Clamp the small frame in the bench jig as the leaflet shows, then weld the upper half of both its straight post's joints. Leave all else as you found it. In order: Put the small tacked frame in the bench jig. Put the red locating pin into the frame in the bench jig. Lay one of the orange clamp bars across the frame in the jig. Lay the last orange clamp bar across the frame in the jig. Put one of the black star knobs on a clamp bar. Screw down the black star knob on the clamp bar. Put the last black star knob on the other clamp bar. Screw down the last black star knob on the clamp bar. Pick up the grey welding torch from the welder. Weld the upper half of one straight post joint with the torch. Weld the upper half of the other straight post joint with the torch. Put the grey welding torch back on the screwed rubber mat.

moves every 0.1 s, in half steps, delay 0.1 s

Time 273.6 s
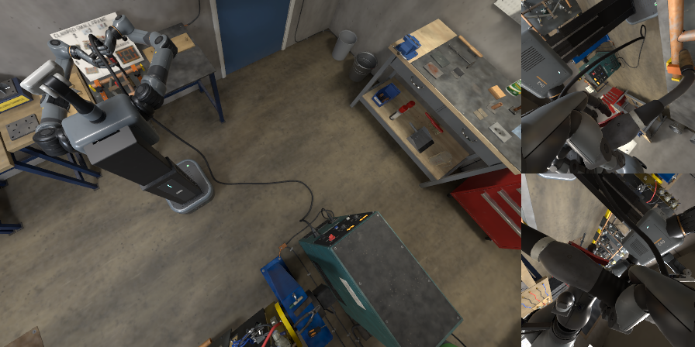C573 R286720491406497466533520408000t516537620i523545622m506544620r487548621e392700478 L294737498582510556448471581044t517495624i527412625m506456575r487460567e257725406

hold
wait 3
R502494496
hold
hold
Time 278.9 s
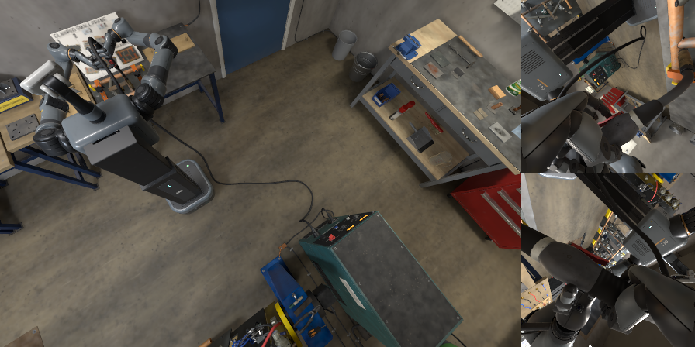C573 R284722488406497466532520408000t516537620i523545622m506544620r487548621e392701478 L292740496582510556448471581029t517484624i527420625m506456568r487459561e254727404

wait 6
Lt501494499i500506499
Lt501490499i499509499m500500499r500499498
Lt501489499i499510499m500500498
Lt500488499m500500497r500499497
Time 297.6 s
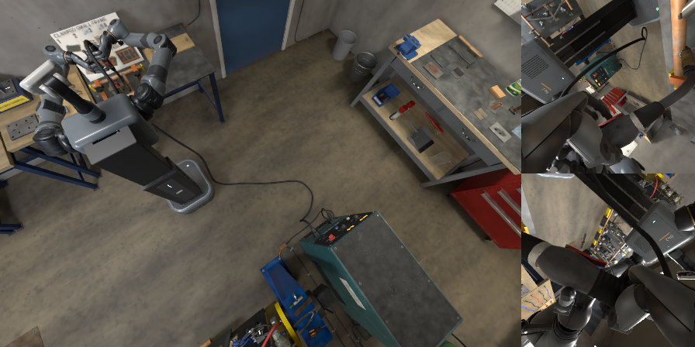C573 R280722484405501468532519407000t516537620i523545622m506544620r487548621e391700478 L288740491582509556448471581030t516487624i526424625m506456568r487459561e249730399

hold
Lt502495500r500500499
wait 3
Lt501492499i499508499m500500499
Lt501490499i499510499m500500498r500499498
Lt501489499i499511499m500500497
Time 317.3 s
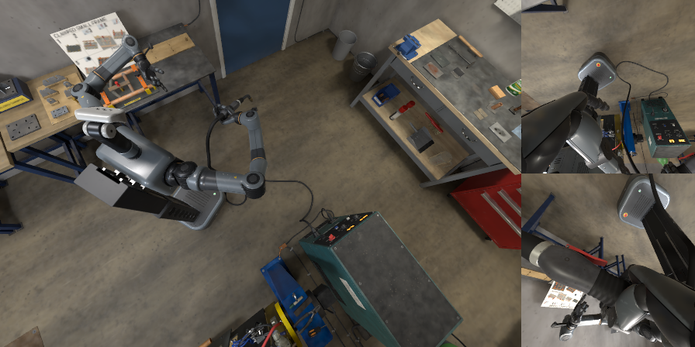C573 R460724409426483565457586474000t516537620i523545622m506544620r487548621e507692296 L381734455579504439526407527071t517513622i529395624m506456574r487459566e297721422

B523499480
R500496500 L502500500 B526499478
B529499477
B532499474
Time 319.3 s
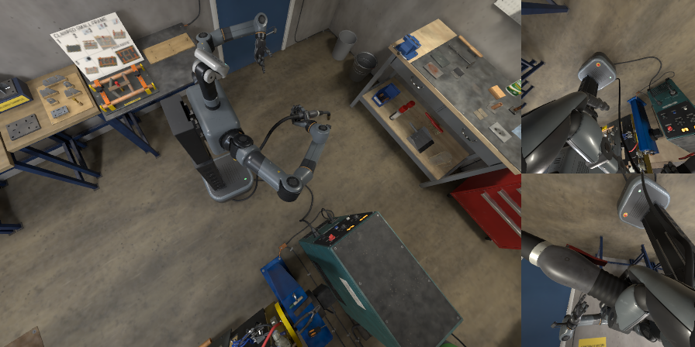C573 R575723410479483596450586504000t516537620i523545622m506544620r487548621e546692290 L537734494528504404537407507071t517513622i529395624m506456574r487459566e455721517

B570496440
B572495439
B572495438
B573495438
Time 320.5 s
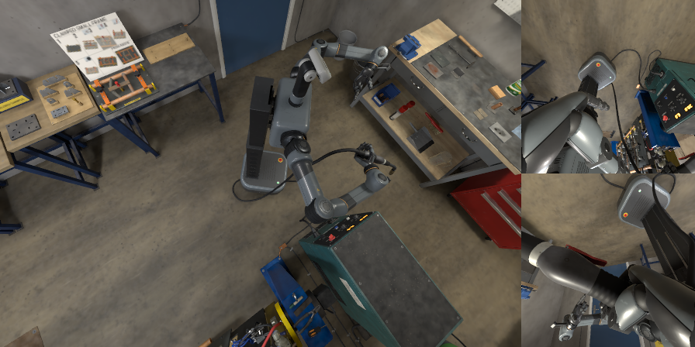C573 R663723350536483592460586531000t516537620i523545622m506544620r487548621e573692266 L678734440470504405535407485071t517513622i529395624m506456574r487459566e623721505

B569496443
B568496443
B566496446
B565497448
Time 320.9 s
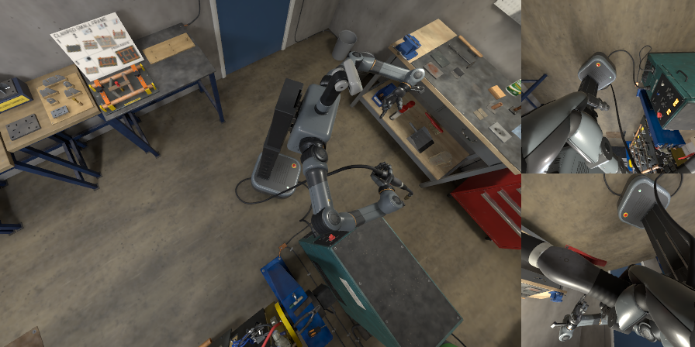C573 R682723321552483584467586538000t516537620i523545622m506544620r487548621e578692256 L713734408453504412532407479071t517513622i529395624m506456574r487459566e671721482

B563497449
B561497450
B559497451
B557498454
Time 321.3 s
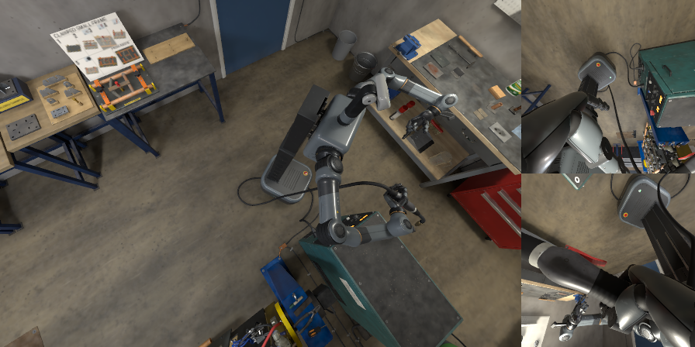C573 R694723293565483574473586543000t516538620i523545622m506544620r487548621e581692246 L740734372439504421528407474071t517513622i529395624m506456574r487459566e710721453

B555498456
B552498457
R496494504496500502500 L496498504 B549498458
B547498461
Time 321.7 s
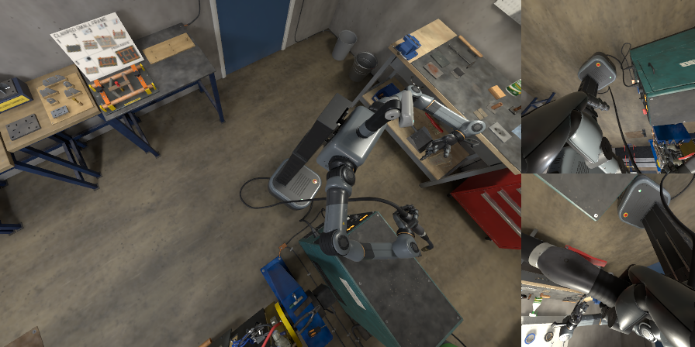C573 R701724267575483564480586546000t516538620i523545622m506544620r487548621e582692237 L758734339428504430524408470071t517513622i529395624m506456574r487459566e739721424

B544498464
R498496502 B541499467
B538499470
B535499472
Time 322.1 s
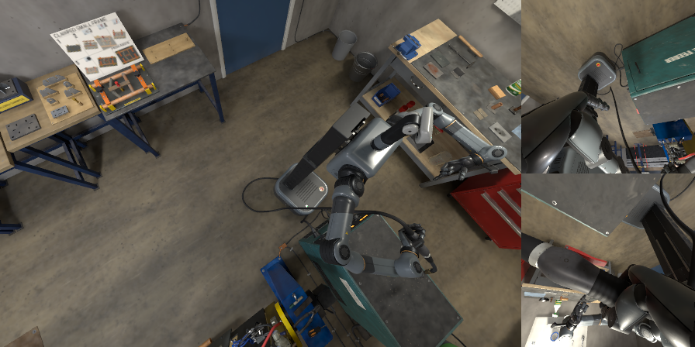C573 R704724245582484555485586548000t516537620i523545622m506544620r487548621e583692229 L769734311421504439520408468071t517513622i529395624m506456574r487459566e759721399

B532499473
B528499477
B526499480
L498498504 B522500484
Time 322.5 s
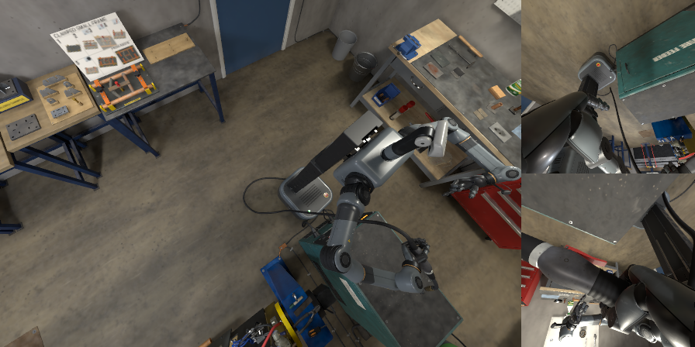C573 R704724230586484548489586549000t516537620i523545622m506544620r487548621e582692225 L774734289416504446517408466071t517513622i529395624m506456574r487459566e771721379

R501494506498500502500 B519500487
B515500489
L499498506 B512500489
B508500492
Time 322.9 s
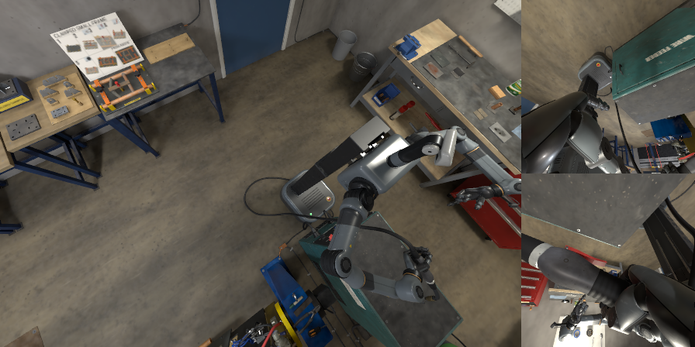C573 R705724222588484544491586550000t516537620i523545622m506544620r487548621e582692221 L777734278414504450516408465071t517513622i529395624m506456574r487459566e777721369

B504500495
hold
hold
hold
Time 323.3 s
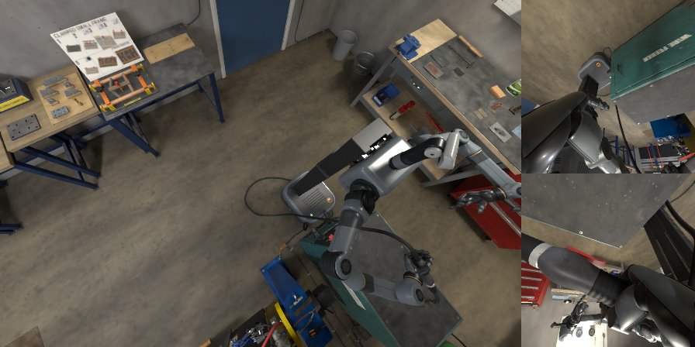C573 R704723220588483544492586550000t516537620i523545622m506544620r487548621e582692221 L777733276413504450515407465071t517513622i529395624m506456574r487459566e778720368

hold
hold
B500500500
hold
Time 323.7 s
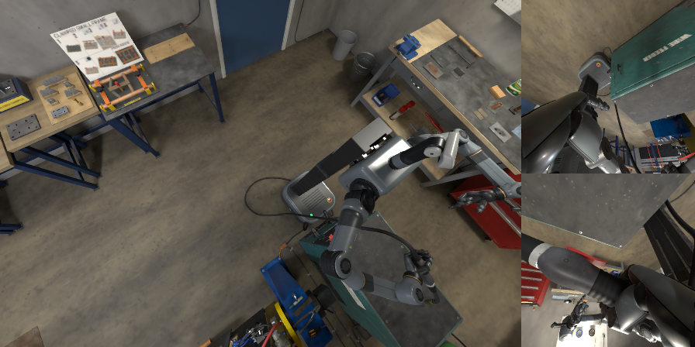C573 R704723220589483543492586550000t516537620i523545622m506544620r487548621e582692221 L777734276413504450515407465071t517513622i529395624m506456574r487459566e778720368

hold
hold
hold
hold
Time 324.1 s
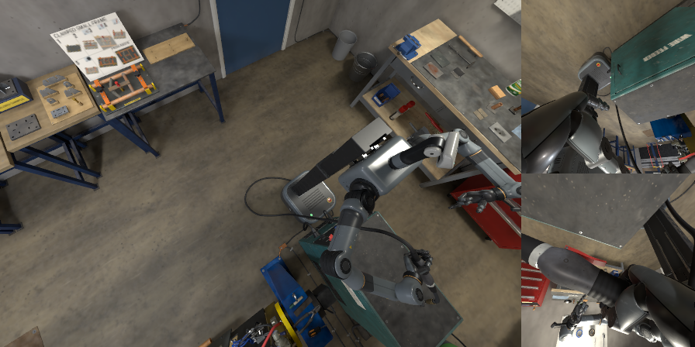C573 R704723220589483543492586550000t516537620i523545622m506544620r487548621e582692221 L777733276413504450515407465071t517513622i529395624m506456574r487459566e778720368

hold
hold
hold
hold
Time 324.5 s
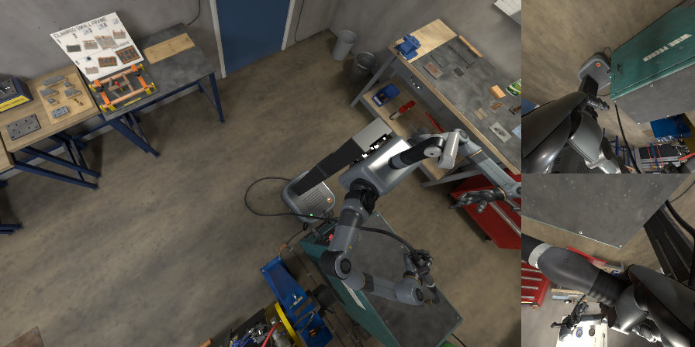C573 R704723220589483543492586550000t516537620i523545622m506544620r487548621e582692221 L777733276413504450515407465071t517513622i529395624m506456574r487459566e778720368

hold
hold
hold
hold
hold
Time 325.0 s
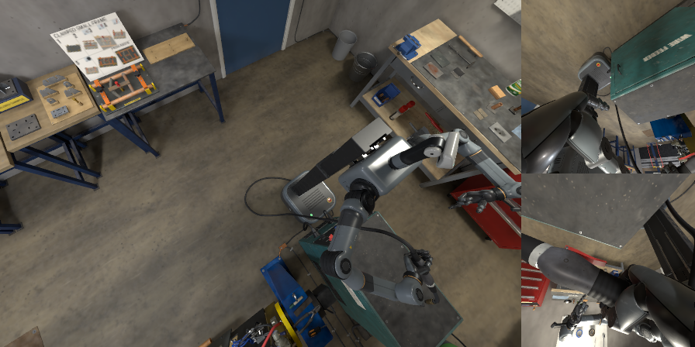C573 R704723220589483543492586550000t516537620i523545622m506544620r487548621e582692221 L777733276413504450515407465071t517513622i529395624m506456575r487459566e778720368

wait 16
Lm500500502
Lm500498514r500501506
Lm500488534r500497528
Li500499500m500458545r498469551
Lm500445533r496441546
Lm500456514r495444524
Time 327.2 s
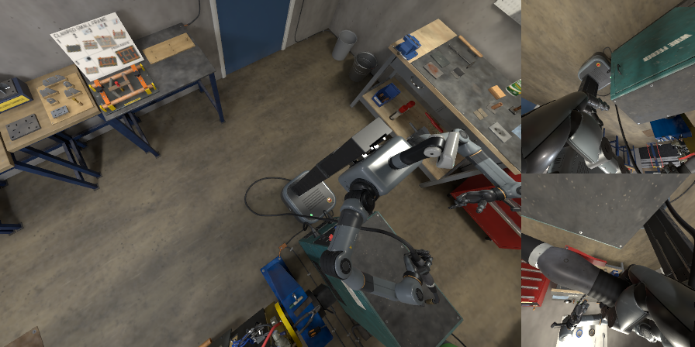C573 R704723220589483543492586550000t516537620i523545622m506544620r487548621e582692221 L777733276413504450515407465084t517513622i529395624m506431619r486445610e778720368

Rt504522491i498475483m500497498 Lm500474501r497463503
Rt503521490i498476483m500498498 Lr498484498
Rt504521491i498476484
Ri498475483 Lm500498500
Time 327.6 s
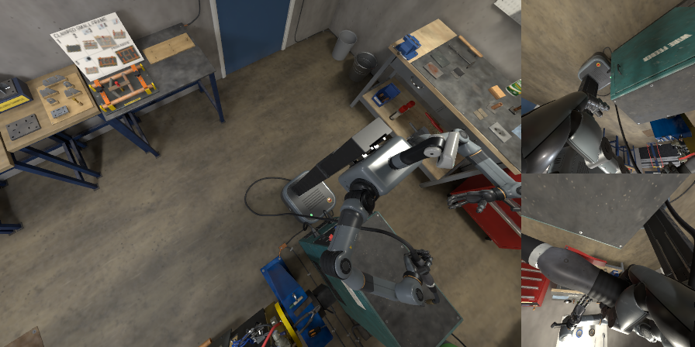C573 R704723220589483543492586550000t515538620i523544621m506544620r487548621e582692221 L777733276413504450515407465096t517513622i529395624m506394625r482395621e778720368

Ri498475483
Ri498474483 Lt500491502i500503501m500503500r500502500
R500500498495500507500t505522492 L496500498502496502500t500486502i499508501m500509500r501508500
R497506492493498509500 L489502493507494505500t500484501i499511500m500512500r501512500
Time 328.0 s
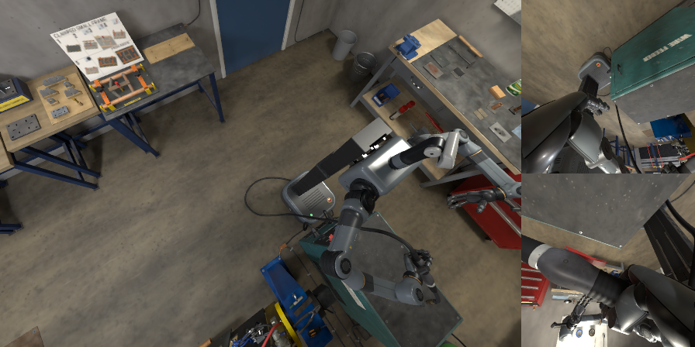C573 R704724220589484544491586550000t515538620i523545622m506545620r487548621e582692221 L777733276413504450516408465095t517508623i529398625m506395625r482395621e778721368

R496516484488496516500 L483504488511488509500t500488500i499509499m500512500r501511500
R495524476482492522500t506523492i498474484m500496499 L478508480515482510500t500489500i500505498m500512500r501511500
R497530470481492524500 L473510477520478514500t500494500i499506499m500512500r501511500
R496532468479492527500 L469510473520476516500t500493500i499511500m500511500r501511500
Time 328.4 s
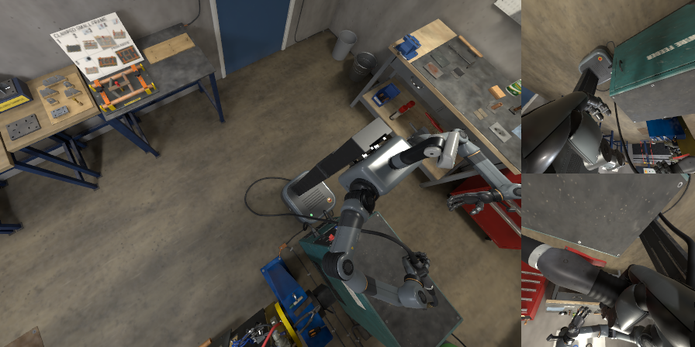C573 R703729216588498548479589541000t516537620i523546623m506544621r487548621e586691218 L773735272419504441526413458065t517491624i528410625m506411625r484410621e777722368

R496534468477492529500 L469510473520476516500t500495500i500502500m500499500r500504500
R496534468477490529500 L469508473522476516500t500499500i500501500m500501500r500501500
R496534468477490529500 L469508473522476516500t500502500i500501500r500502500
R496534468477492527500 L469510473522476514500t500498500i500504500m500504500r500503500
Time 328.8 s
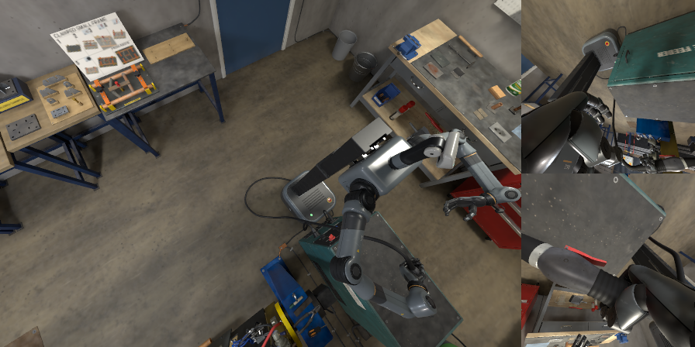C573 R702739208582522552460588526000t516537620i523546623m506544621r487548621e594691215 L766737265431506428544425451055t517487624i527415625m506416625r484417621e777723369

R496534468477492527500 L469510473522476514500t500499500i500502500m500502500r500502500
R497534470475490529500e545490487 L467508474520476516500r500501500
R497534470475492529500e545488489 L467506474520476516500t500495500i500503500m500502500
R496534468477492529500e545488491 L469508473522476516500t500499500i500501500m500501500
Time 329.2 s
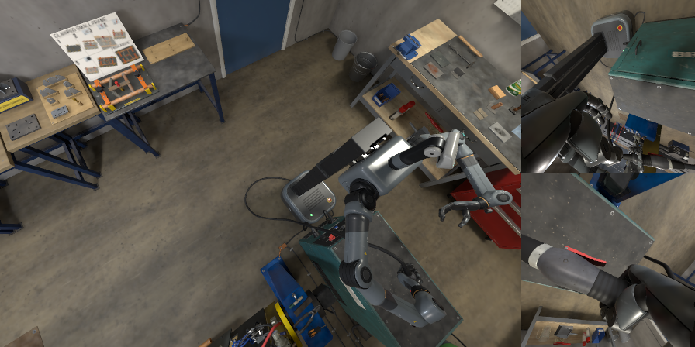C573 R701748201572545552443581509000t516537620i523546623m506544621r487548621e603690212 L760739258444512418561439450052t517486624i527418625m506419625r484419621e777724369

R496534468477490529500e547488493 L469508471522476516500t500495500i500503500m500502500
R496534468475490527500e549492492 L469508471520476516500t500502500i500501500m500501500
R497534470475492527500e548494495 L469508471520476516500
R497534470475492529500e550494496 L467506474520476514500
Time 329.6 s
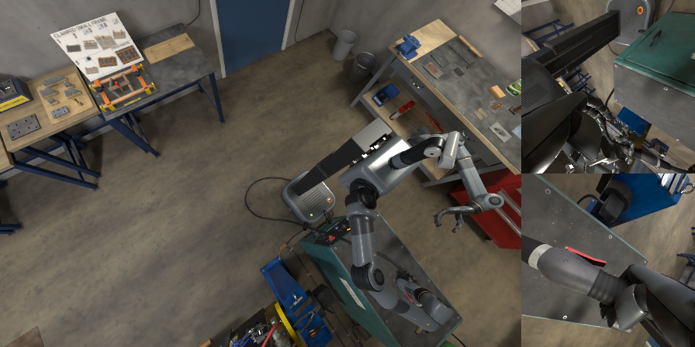C573 R700758193558566548428569493000t516537620i523546623m506544621r487548621e613689210 L753742251458520411577456454047t517484624i527420625m506420625r484419621e777726367

R497534470475492529500e552494498 L467506474522476514500t500502500m500499500
R499534470475490527500e552494500 L469506471522476516500
R499534470477490527500e555498502 L468506469520476516500
R497536470477492527500e555504502 L469508471520476516500
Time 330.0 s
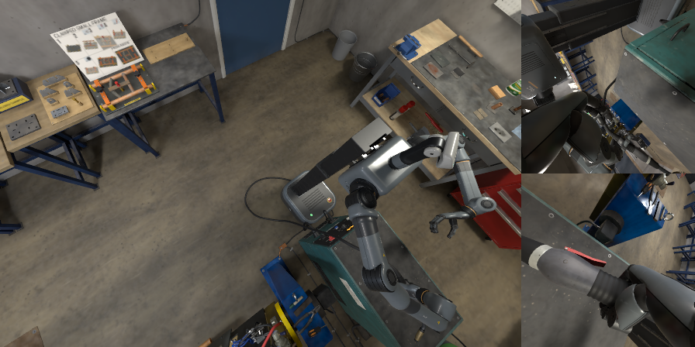C573 R699767186540583540417551478000t516537620i523546623m506544621r487548621e625690209 L746744244472532409589472463050t517486624i527420625m506420625r484419621e778726363

R497536470475492527500e555508504 L469506471520476516500
R497534470475490527500e555506508 L467506472522476516500
R499530472477490525500e553506510 L467506472522478516500
R499526476480492522500e546508511 L469506471520478516500
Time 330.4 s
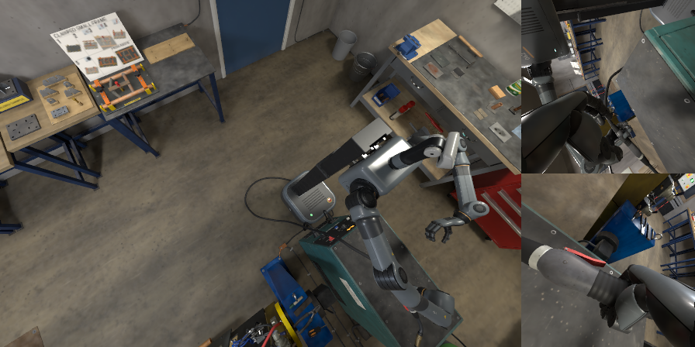C573 R698777179520594528411530466000t516537620i523546623m506544621r487548621e637692210 L740746237484544412597488477050t517486624i527420625m506420625r484419621e779725357

R498518482484496516500e529512507 L470508469520476514500
R497510490489498509500e519508504 L468506469522476514500
R498502496493498505500e508500503 L466504470522476516500
L468504469520476516500
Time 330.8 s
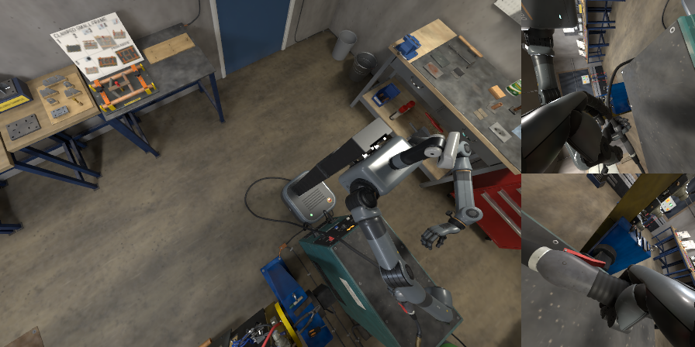C573 R697782175510597521409517461000t516537620i523546623m506544621r487548621e642695211 L733748230494557418600502494050t517486624i527420625m506420625r484419621e780722349

L468506469520476516500
R500492502498500498500 L471506471522476516500
L470506469522476516500
L468506469520476516500
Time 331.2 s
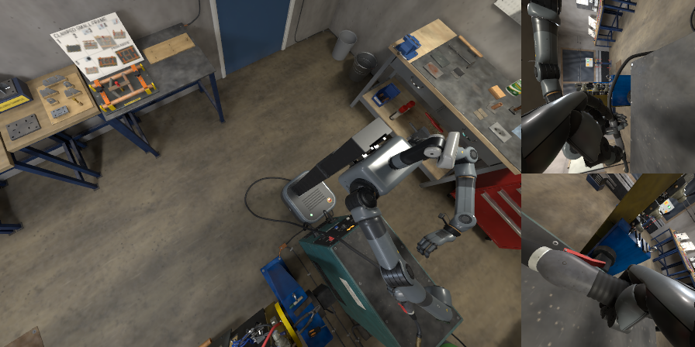C573 R697782175510597520410517461000t516537620i523546623m506544621r487548621e642695211 L727751223501570429598513514050t517486624i527420625m506420625r484419621e781717338

L468506469520476516500
L468506469522476516500
L470504467522476516500
L470504469520476516500
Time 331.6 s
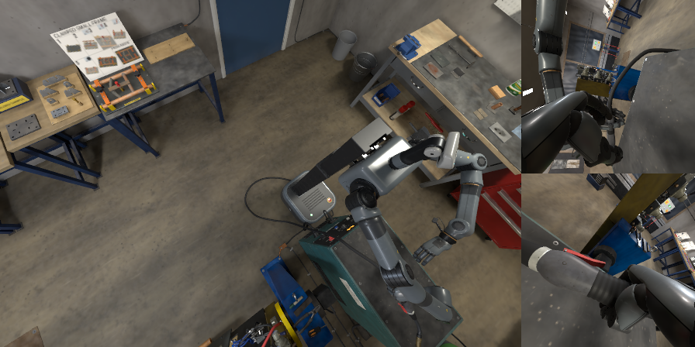C573 R697782175510597520410517461000t516537620i523546623m506544621r487548621e642695211 L720753216504581442592520534050t517486624i527420625m506420625r484419621e780710326

L472504471518478514500
L475504475517482512500
L482502482513486509500
L489502491507490505500
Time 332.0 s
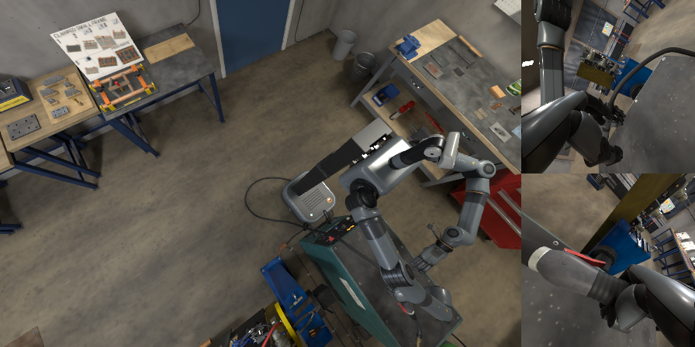C573 R697782175510597520410517461000t516537620i523546623m506544621r487548621e642695211 L714755210504589455583522551050t517486624i527420625m506420625r484419621e777704317

L494500499502496504500
L498498502
hold
hold
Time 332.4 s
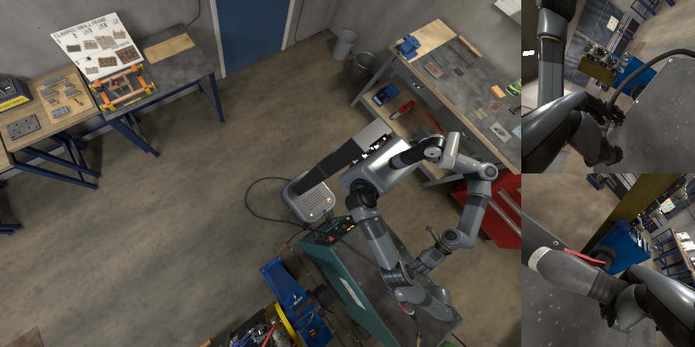C573 R697782175510597520410517461000t516537620i523546623m506544621r487548621e642695211 L713755209503590457581522554050t517486624i527420625m506420625r484419621e776704316

hold
R500492500498498498500
hold
hold
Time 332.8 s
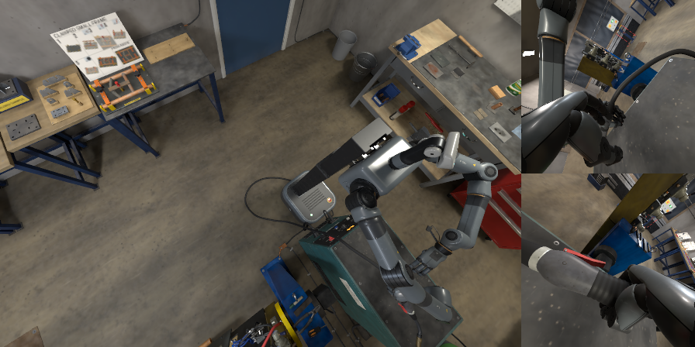C573 R697782175511597520410518460000t516537620i523546623m506544621r487548621e642695211 L713755209503590457581522554050t517486624i527420625m506420625r484419621e776704316

L500500504
hold
hold
hold
R498500500 L492500497
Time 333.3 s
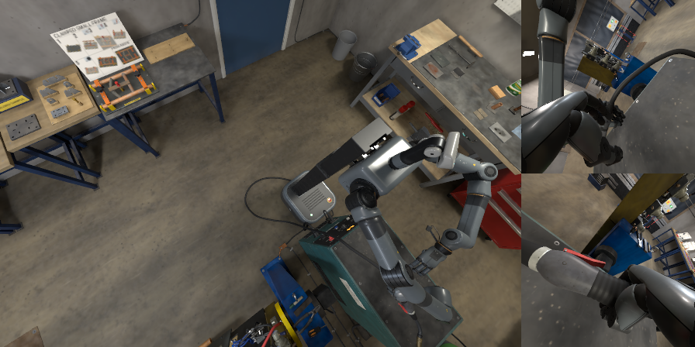C573 R697781175511597520410518460000t516537620i523546623m506544621r487548621e642695211 L713755209503590457581522554050t517486624i527420625m506420625r484419621e776704316

R498508500496502498500 L481506490
R500518498496502496500 L467512480
R500526496495502494500t504523491m500497497 L454518469
R498532496495502494500 L444522464
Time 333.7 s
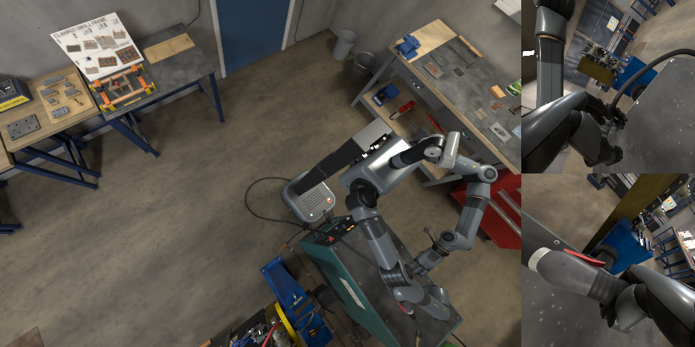C573 R697785175513597519410519461000t516537620i523546623m506544621r487548621e642697211 L708757206503590457581522554050t517486624i527420625m506420625r484419621e773704309

R498536496493502493500e502512498 L437524461
R500534498493502493500 L437524461
R500528500 L439524461
R500518500496500496500 L442522464
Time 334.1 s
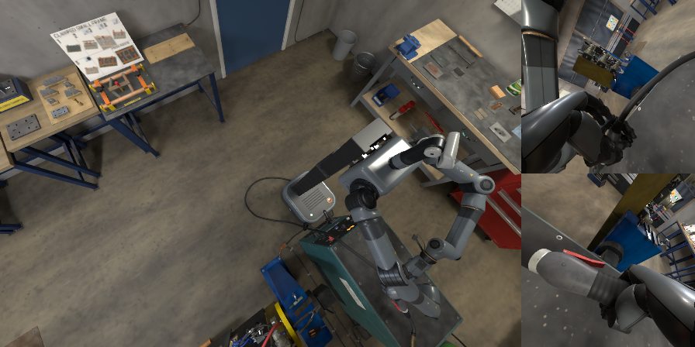C573 R697794173517597516410522462000t516538620i523546623m506544620r487548621e642701211 L695763197503591458581522554050t517486624i527420625m506420625r484419621e763705296

R500512500 L450520468
R500506500 L463512478
R500502500 L476506487
L489502495
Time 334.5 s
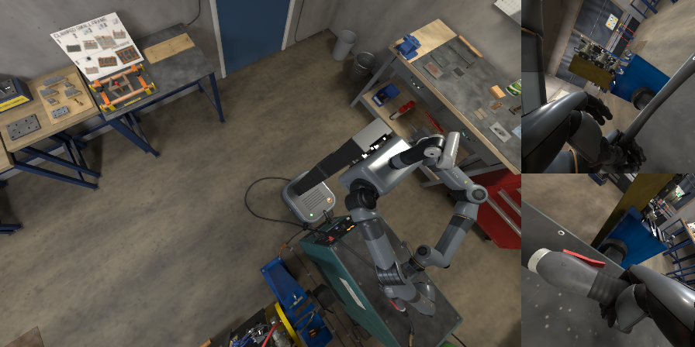C573 R698798173518597516410523462000t516538620i523546623m506544620r487548621e642703211 L685767190504590458581522554050t517486624i527420625m506420625r484419621e756706289

hold
hold
hold
L498502502
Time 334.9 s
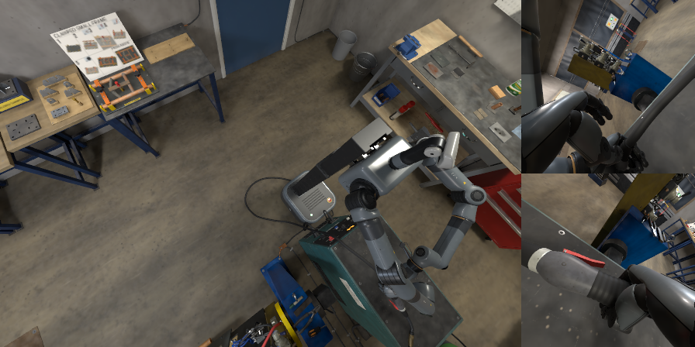C573 R698799173518597515410523462000t516538620i523546623m506544620r487548621e642703211 L684768190504590457581522554050t517486624i527420625m506420625r484419621e755707289

L498508502
L496516504
L496520504
L496524504
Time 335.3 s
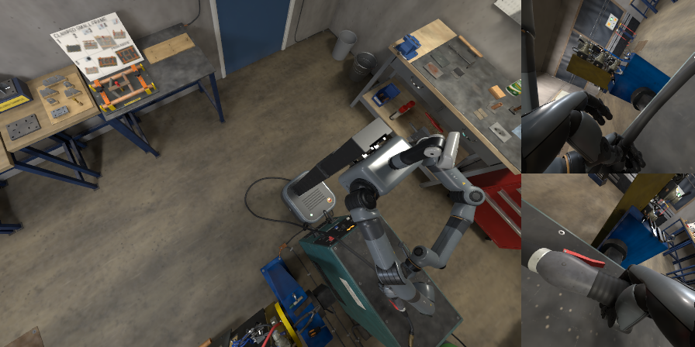C573 R698798173518597515410523462000t516538620i523546623m506544620r487548621e642703211 L684771190503590457581522554050t517486624i527420625m506420625r484419621e755708288

L494528503
L492530503
L493530505
L494526505
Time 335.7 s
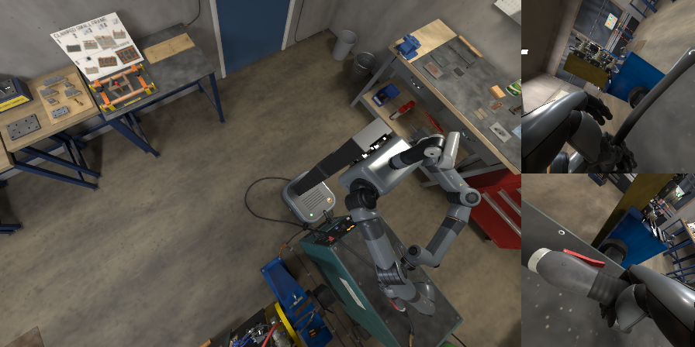C573 R698798173518597515410523462000t516538620i523546623m506544620r487548621e642703211 L682778190503590457581522554050t517486624i527420625m506420625r484419621e753712288

L496522504
L496516504
L498510502
L498504502
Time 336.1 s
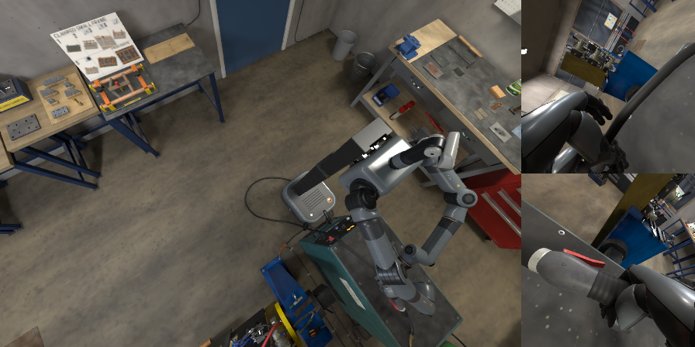C573 R698798173518597515410523462000t516538620i523546623m506544620r487548621e642703211 L682782191503590457581522554050t517486624i527420625m506420625r484419621e753714287

hold
hold
Lt500497500i500503500m500503500r500503500
Lt500495500i500505500m500505500r500505500
Lm500505500r500505500
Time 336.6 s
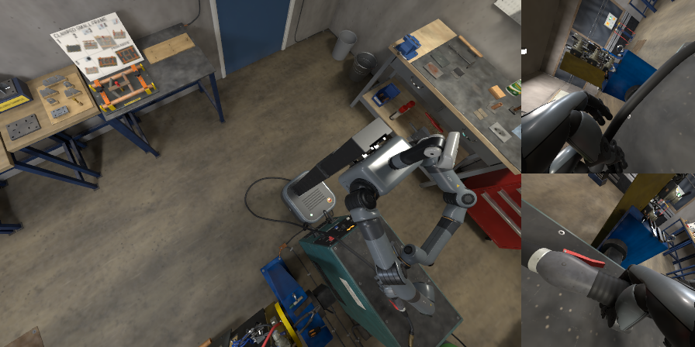C573 R698798173518597515410523462000t516538620i523546623m506544620r487548621e642703211 L682782191503590457581522554045t517484624i526423625m506422625r485422621e753714287

Lt500495500i500505500m500505500r500505500
Lt500496500i500505500m500505500r500505500
Lt500496500i500505500m500505500r500506500
Lt500496500i500505500m500505500r501506500
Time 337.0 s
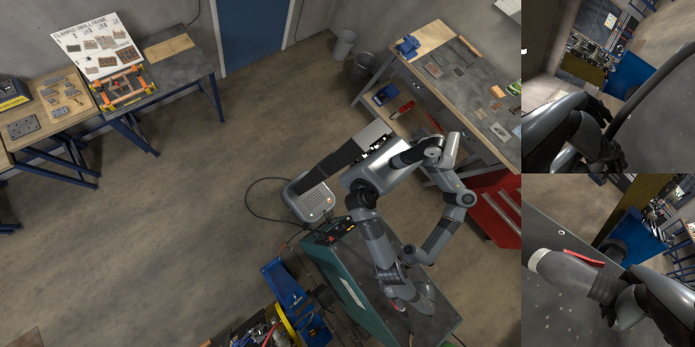C573 R698798173518597515410523462000t516538620i523546623m506544620r487548621e642703211 L682782191503590457581522554034t517479624i526429625m506429625r485429621e753714287

Lt500495500i500505500m500505500r501506500
Lt500495500i500505500m500505500r501506500
Lt500495500i500505500m500505500r501506500
Lt500495500i500505500m500505500r501506500
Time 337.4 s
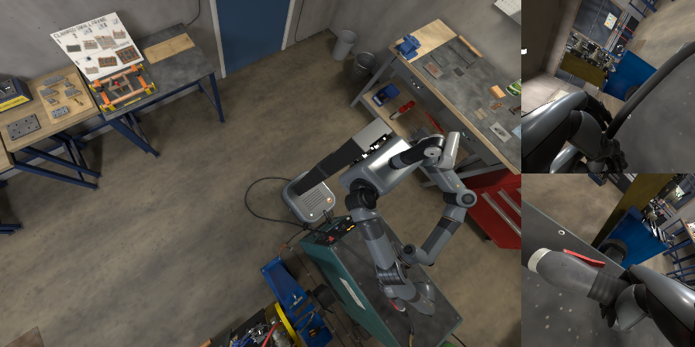C573 R698798173518597515410523462000t516538620i523546623m506544620r487548621e642703211 L682782191503590457581522554022t517473624i525435625m506435625r486436621e753714287

Lt500495500i500505500m500505500r501506500
Lt500494500i499505500m500505500r501506500
Lt500494500i499505500m500505500r501506500
Lt500498499i499507499m500506499r501506499
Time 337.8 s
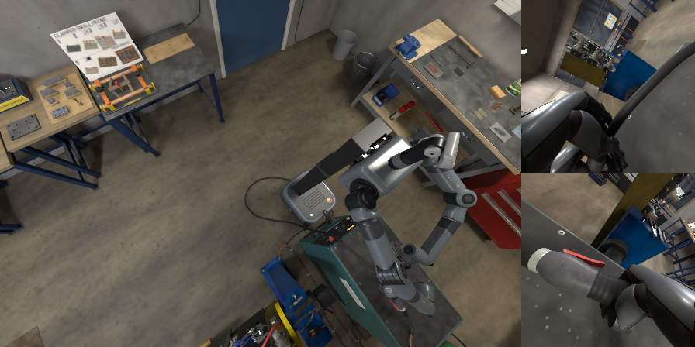C573 R697799173518597516410523462000t516538620i523546623m506544620r487548621e642703211 L682782191503590457581523554017t517472625i525439625m506439626r487444622e753714287

Li499508499m500507499r501506499
Li500503499m500508499r500501499
Lm500507499
Lt500493499i500503499m500503499r500501500
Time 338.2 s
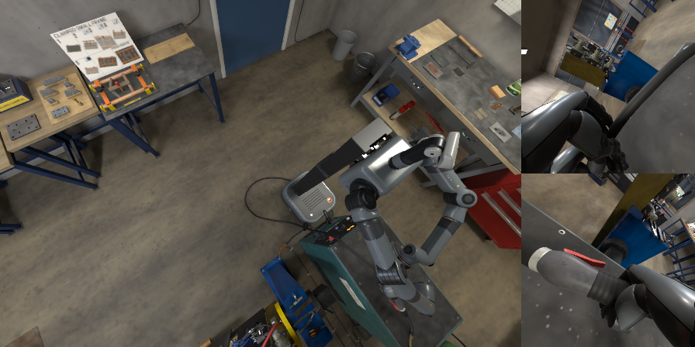C573 R698799173518597516410523462000t516538620i523546623m506544620r487548621e643703211 L682782191503590457581523554017t517475624i524442625m506443626r487446621e753714287

Lt500486497i499508498m500504498r500501500
Lt501485497
Lt500487497
hold
Lm500505498
hold
R498496502500500500500t503517494i498479488m500498499
